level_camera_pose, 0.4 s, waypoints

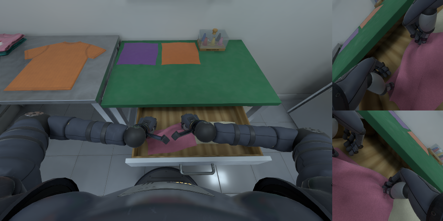R 97 599 274, -1 100 2, -23 -2 97, 0, tips 15 44 125, 23 52 126, 2 49 124, -12 47 122, -28 49 109. L -70 594 255, 0 100 2, -20 2 -98, 22, tips 15 -28 124, 21 -65 125, 4 -66 126, -12 -66 122, -27 -69 109. Base. Head 0 57. Camera 1265, 0 84 54, 100 0 0
R524650318499600502477498597000t500500500i500500500m500500500r500500500l500500500 L483649314500600502480502402022t500500500i500500500m500500500r500500500l500500500 B500500500 E500500

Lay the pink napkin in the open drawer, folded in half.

R525649318499600501477499597000t506541475i495474486m503490495l501500500 L483649314500600502480502402023
